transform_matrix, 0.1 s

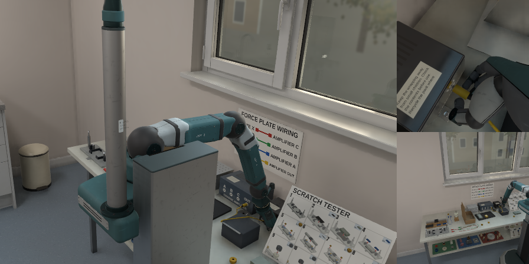R 17 -619 25, 55 -42 -72, -80 -4 -59, 11, tips 17 28 107, 17 65 108, 6 43 74. Base. Camera -869 639 1012, 69 -63 -36, -66 -75 6
matrix: -0.225 -0.804 0.551 0.017 -0.905 -0.038 -0.424 -0.619 0.362 -0.594 -0.719 0.025; gripper: 0.011; thumb: 0.017 0.028 0.107; index: 0.017 0.065 0.108; middle: 0.006 0.043 0.074
base: 0.000 0.000 0.000

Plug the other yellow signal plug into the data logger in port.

matrix: -0.225 -0.804 0.551 0.015 -0.905 -0.038 -0.424 -0.617 0.362 -0.594 -0.719 0.031; thumb: 0.018 0.028 0.107; middle: 0.006 0.043 0.075
